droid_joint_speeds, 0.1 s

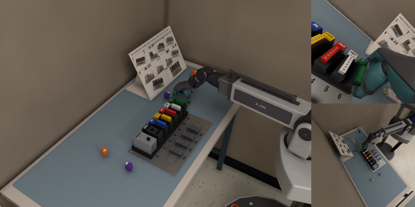R joints 29 87 38 10 -51 -14, 611 -266 107, 0 3 -100, 95 -32 -1, 42, tips 15 4 122, 16 88 123, 7 35 80, -8 30 71, -18 31 64. Torso joints 698. Base. Camera 448 968 1142, 18 -74 -65, -97 -24 1

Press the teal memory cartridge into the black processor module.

[0.00, 0.10, -0.003, -0.01, -0.10, 0.02, 0.57, 0.000, 0.000, 0.000, 0.000, 0.000, 0.000, 0.000, -0.004, 0.012, -0.001, 0.004, 0.015, -0.002, 0.002, 0.013, 0.000, 0.000, 0.000, 0.00]
